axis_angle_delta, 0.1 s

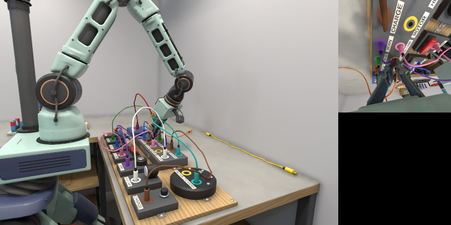R 351 93 69, -28 51 -82, -87 -50 -1, 11. Base. Camera 86 -690 309, 40 90 -17, 92 -40 1

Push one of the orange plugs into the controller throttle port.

position: 0.0 0.0 -0.3; rotation: -0.89 -0.45 -0.06 0.3; gripper: 0.0
base: 0.0 0.0 0.0
